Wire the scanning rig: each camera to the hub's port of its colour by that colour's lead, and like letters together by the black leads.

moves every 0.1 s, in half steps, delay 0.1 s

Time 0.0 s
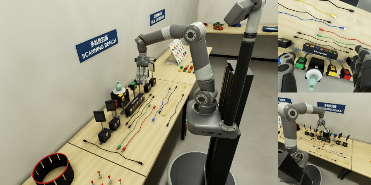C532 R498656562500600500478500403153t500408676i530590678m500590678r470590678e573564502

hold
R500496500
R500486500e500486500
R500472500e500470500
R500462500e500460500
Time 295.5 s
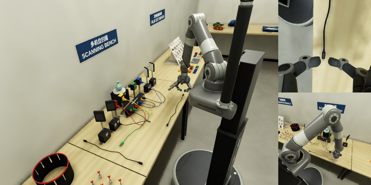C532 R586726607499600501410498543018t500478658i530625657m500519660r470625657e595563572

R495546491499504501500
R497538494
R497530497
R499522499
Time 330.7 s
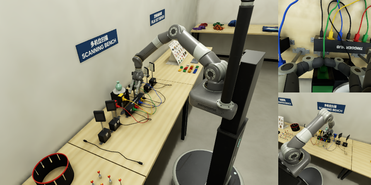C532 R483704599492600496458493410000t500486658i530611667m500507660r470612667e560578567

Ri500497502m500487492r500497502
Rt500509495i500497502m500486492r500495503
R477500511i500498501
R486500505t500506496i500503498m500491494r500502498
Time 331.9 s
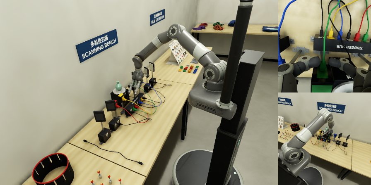C532 R482704599491600497459494409020t500477658i530624657m500520660r470624657e561577566

R517456471500514500500t500502500
R522458439500526500500
R523472410500538500500
R521484396500544500500
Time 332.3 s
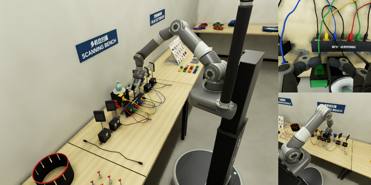C532 R486697592491600498449494414018t500478658i530625657m500519660r470624657e564568561

R517490392500548497500
R512496393500552497500
R508500394500554500500
R508502394500556500500
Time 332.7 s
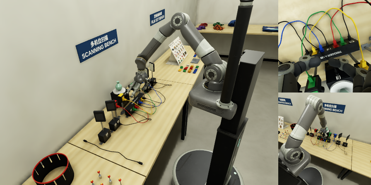C532 R489694568491600502421494439018t500478658i530625657m500519660r470624657e561555545

R506502396500558497500
R504506398500558497500
R502508400500558500500
R501508404500558500500
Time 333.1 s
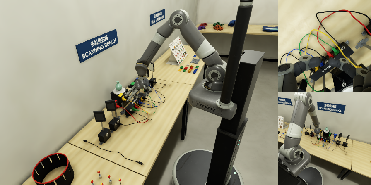C532 R491695545493600506402495479018t500478658i530625657m500519660r470624657e556549526

R501508404500558500500
R499512405500560497500
R498512407500560497500
R498514407500558500500
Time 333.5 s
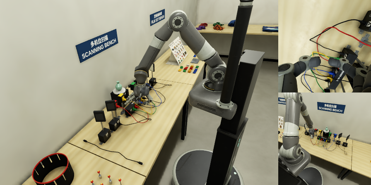C532 R491697523497600509403495525018t500478658i530625657m500519660r470624657e550548509

R499514408500558500500
R496514408500558500500
R493516408499558499500
R495516406499558499500
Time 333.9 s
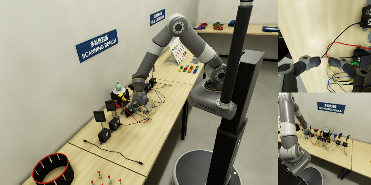C532 R490700502501600509425495566018t500478658i530625657m500519660r470624657e546551493

R495516406500558500500
R493520405500558500500
R492522403500558500500
R489524401499556501500
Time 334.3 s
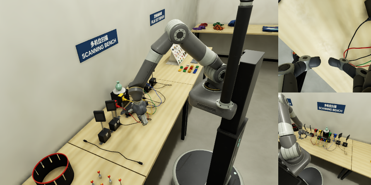C532 R489704481506600507462496592018t500478658i530625657m500519660r470624657e543556478

R489526398497556500500
R488528399500556500500
R485530399500552500500
R485532399499548501500
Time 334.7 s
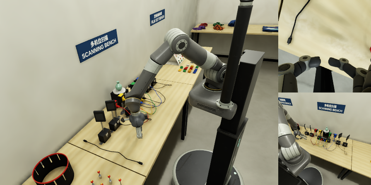C532 R486710458509600504505496600018t500478658i530625657m500519660r470624657e542565463

R485532402499546501500
R483534412499538501500
R484534422499530501500
R489530444499520501500
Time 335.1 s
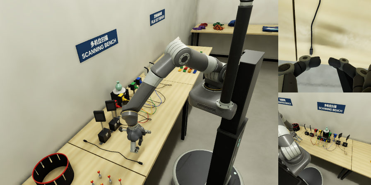C532 R483718436510600500539496592018t500478658i530625657m500519660r470624657e541576450

R493524466499508501500
R496514484499502501500
hold
hold
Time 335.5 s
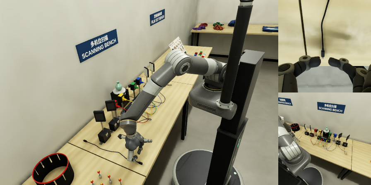C532 R481723427510600499548496588018t500478658i530625657m500519660r470624657e540583444

hold
R497518503
R494538503499498501500
R494548503499496501500
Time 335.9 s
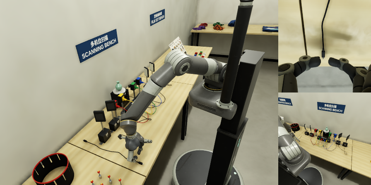C532 R481725427509600499548497588018t500478658i530625657m500519660r470624657e540584444

R494546503499494501500
R499538501
R497528500
R500520500
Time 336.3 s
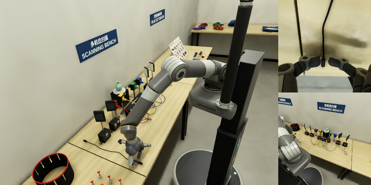C532 R479735428509600498545498589018t500478658i530625657m500519660r470624657e536591444

R500516500t500504500m500496500
R501510501m500495500
Rt500504500m500495500
Rt500504500m500495500
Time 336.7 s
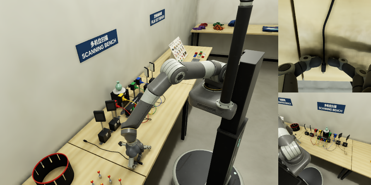C532 R479738427509600498545498589012t500481658i530625657m500516660r470624657e535594444

Rm500495500
Rt500503500m500495500
Rt500504500m500495500
Rm500496500
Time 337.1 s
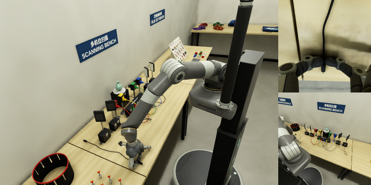C532 R479738428508600498545498589003t500484658i530625657m500510660r470624657e535593444

Rt500501499m500496498
Rt500503498i500498502m500494497r500497502
R500500500i500497503r500496503
R500492500r500495504
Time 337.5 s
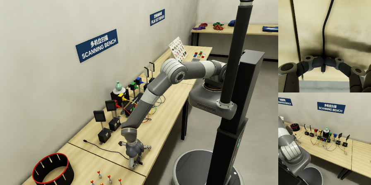C532 R479738428508600498545498589000t500486658i530624657m500509660r470624658e535593444

R503484500500498500500i500497502r500496504
R523476492500492500500r500496503
R549470485499484499500i500498502
R576472476499470499500i500497503r500499500
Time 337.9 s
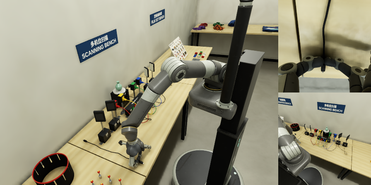C532 R481735427509600498543498590000t500486658i530620661m500508660r470618662e537590444

R597478472500458500500i500496503r500500501
R603486470500450500500i500500499
R601490471499446499500
R599492474500444497500i500499500r500500499
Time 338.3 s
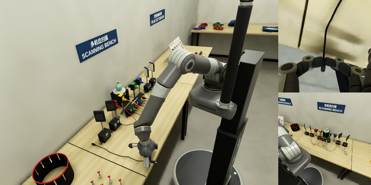C532 R501730421509600500514499599000t500486658i530617664m500508660r470617663e545579441

R596492474500442497500
R586492478500440497500i500498502r500500499
R565492491500442497500
R513490520500442497500
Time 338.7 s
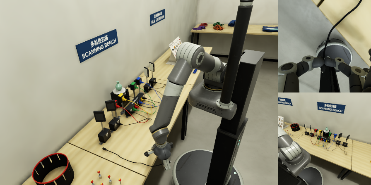C532 R522729416509600504469499595000t500486658i530616663m500508660r470617663e553572438

R464490547499442496500
R440488559499442496500
R434488559500442497500
R440490556500444497500e460500554
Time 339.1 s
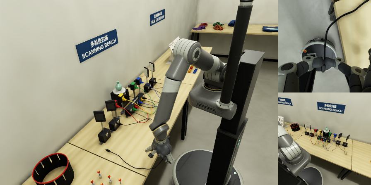C532 R518726424508599507429501571000t500486658i530616664m500508660r470616663e549570445

R441492557500444497500
R438492560501442499500
R440492559501442499500
R441494560501442499500
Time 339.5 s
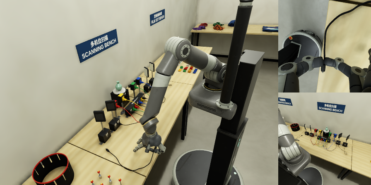C532 R504724437506599511406502533000t500486658i530616664m500508660r470616663e541570457

R441496563501442499500
R442496567501442499500
R442496567500442500500
R441498569500442500500
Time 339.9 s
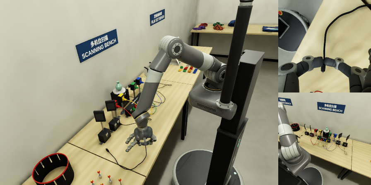C532 R491723451502599513401503488000t500486658i530616664m500508660r470616663e535571468

R439500573501442499500
R438502577501442499500
R438504580501442501500
R440508586501444501500
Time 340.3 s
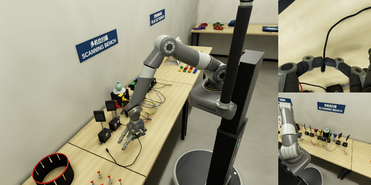C532 R477723467497599513417504445000t500486658i530616664m500508660r470616663e529573482

R442514587503448500500
R446520580501456501500
R452522566500464500500
R461520550500478500500
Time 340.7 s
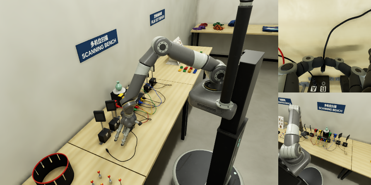C532 R464726486491599512445505417000t500486658i530616664m500508660r470616663e525578497

R471518530501490501500
R484510512
hold
hold
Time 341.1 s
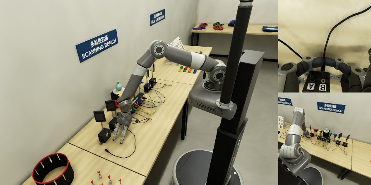C532 R457730493490599511454506411000t500486658i530616664m500508660r470616663e522584504

R501500501
R497500503
R483498508499498499500
R468498516499496499500
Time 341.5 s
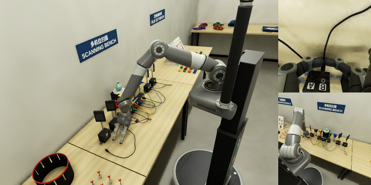C532 R457730493490599512454506411000t500486658i530616664m500508660r470616663e522584503

R465500519497496500500
R470500515497496500500
R478500509
R484502507
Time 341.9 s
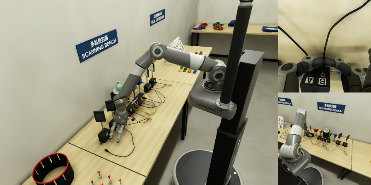C532 R450730497491599510457505410000t500486658i530616664m500508660r470616663e521588508

R486504505
R488504505
R491502505
R488498508
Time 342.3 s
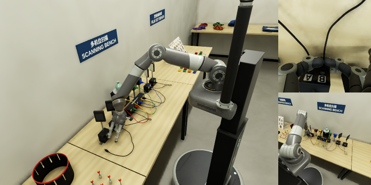C532 R447731498491599510457505410000t500486658i530616664m500508660r470616663e520591509

R490496507
hold
Rt500504498i500499501m500494497r500499501
hold
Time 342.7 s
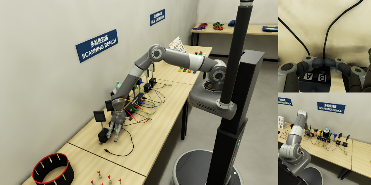C532 R446731499491599510457505410000t500486658i530616664m500508660r470616663e520592509

R494498503501500499500t500505498i500497502m500492496r500498502
R486496505502496493500t500505497i500497502m500491495r500497503
R476496509500494486500t500506497i500497502r500496503
R471496513500496489500i500497502m500490494
R471494513t500507496i500497502m500489494r500497502
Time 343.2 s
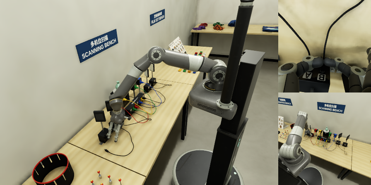C532 R445730499497599510459508409000t500486658i530613666m500508660r470613666e518596509

R474494513
R474494513t500508496i500497502m500488493r500497502
hold
Rt500509495i500497502m500486492r500496503
hold
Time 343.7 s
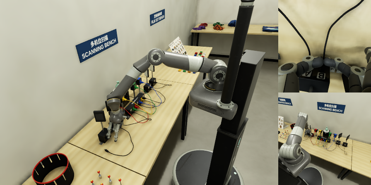C532 R445730499499600510459509409000t500485658i530609669m500507660r470610668e518598509

R474494513t500510494i500497502m500485491r500496503
R476494512r500499501
R486494508t500508495i500503498m500490493r500502499
R494494503t500503498i500512492m500499497r500508494
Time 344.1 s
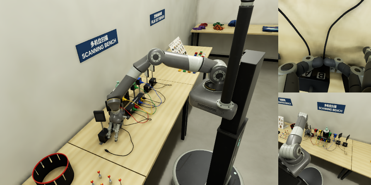C532 R445730499499600510460509409000t500485658i530606670m500507660r470609670e518598509

R497494503t500494500i500516489m500511500r500509493
Rt500493500i500514489m500512500r500508494
R494494500500498500500t500492500m500512501r500511491
Rt500493500m500505500
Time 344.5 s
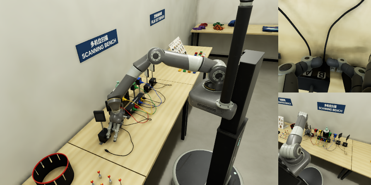C532 R444729499498599510460509409012t500481658i530622660m500517660r470618662e518596509

Rt500498500m500501500r500503497
R503496497i500504497r500503497
R507478490t500501500r500503497
R512460481499502501500i500502498r500502498
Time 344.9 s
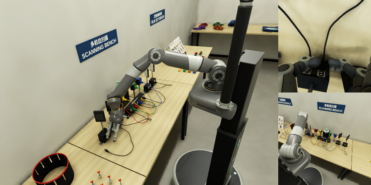C532 R444728499498599510461509408019t500478658i530624658m500520660r470624658e518596509

R517458454497504503500
R520470427496506501500
R506486410496506501500
R489496406496508504500
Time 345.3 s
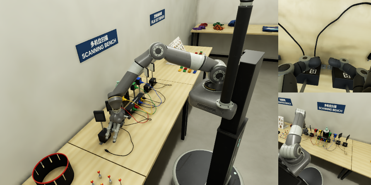C532 R448721486497600508457506410018t500478658i530625657m500519660r470625656e521587505

R476500410496508504500
R466498411494508505500
R456498415494508505500
R449500422496506504500
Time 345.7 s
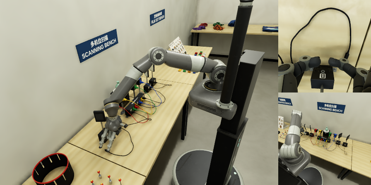C532 R441720466494600504452501412018t500478658i530625657m500519660r470625656e519591495

R446502436496504504500
R451506450496504504500
R464512468
R478516479
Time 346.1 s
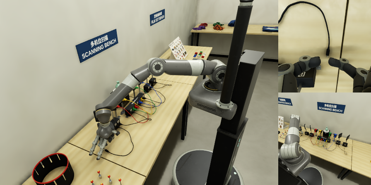C532 R430721452492600502448498414018t500478658i530625657m500519660r470625656e516604485

R489510491
hold
R500498503
hold
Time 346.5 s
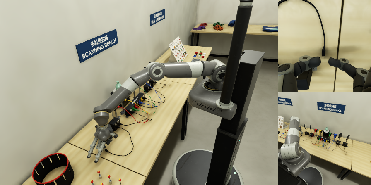C532 R428723451491600502449497414018t500478658i530625657m500519660r470625656e516609482

hold
hold
R503518497500502500500
R507538493500504500500
R510548490501508501500
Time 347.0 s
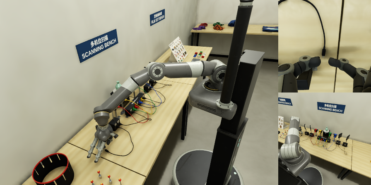C532 R428724450491600502448497415018t500478658i530625657m500519660r470625656e516610482

R509544492501510501500
R507538496500508500500
R504530499
R501522499
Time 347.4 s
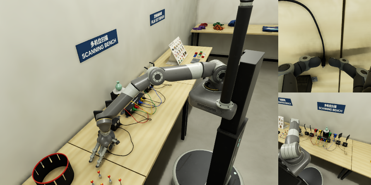C532 R430734449491600503443498418018t500478658i530625657m500519660r470625656e515616480

R501518499
hold
hold
hold
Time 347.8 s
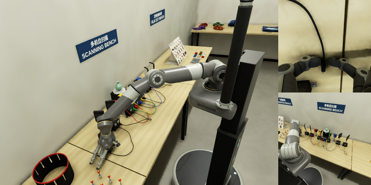C532 R430738449491600503443497418018t500479657i530625657m500519660r470625656e515619479

Rt500504500m500495500
R501502499
Rm500495500
Rt500503501m500495501
Rt500503501
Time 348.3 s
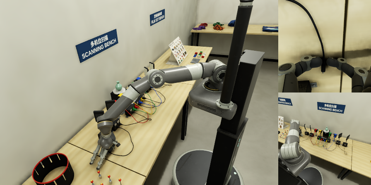C532 R431738448491600503443497418009t500482657i530625657m500514660r470625656e515619479

Rm500495500
Rt500504500m500495500
Rt500504500
Rt500499500m500499500
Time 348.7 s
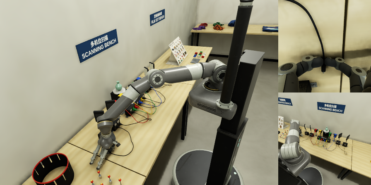C532 R431738448491600503443497418001t500485658i530625657m500509660r470625656e515619479

Rt500502498i500497502m500494497r500497503
R500498500i500495504r500495504
R500490503t500503499i500494505r500494505
R505480509499500501500r500495504
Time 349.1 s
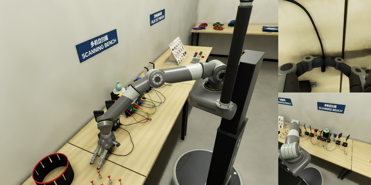C532 R431738448491600503443497418000t500485657i530621659m500508660r470621660e515619479

R518470519497498503500
R529468531493496507500i500498502r500497502e504418551
R537474539488494511500e507414570
R541480544487492512500e514420574
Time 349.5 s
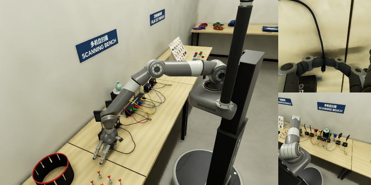C532 R435732453487599499445492417000t500485658i530618663m500508660r470617663e516607486

R541484547487492512500
R539490548487492512500
R532498546488492511500
R514504539
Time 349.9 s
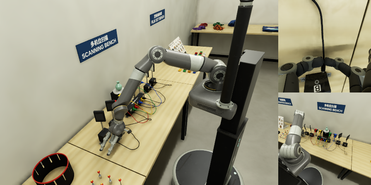C532 R444729463477597488452478415000t500485658i530617663m500508660r470616663e519591501

R501506524
R498504510
hold
hold
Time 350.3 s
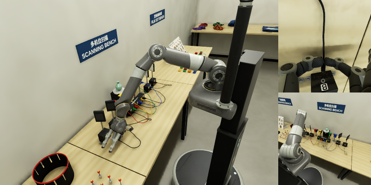C532 R444730468476596486453476415000t500485658i530617663m500508660r470616663e520590507

R499500501
R491500505499500499500
R475500515497498500500
R464498520496496501500
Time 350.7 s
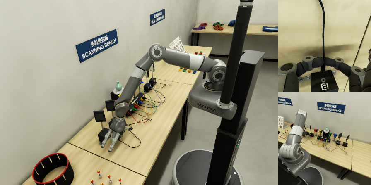C532 R443730469477596486453476415000t500485658i530617663m500508660r470616663e520591508

R467500517497496500500
R473500512497496500500
R481502509
R484502507
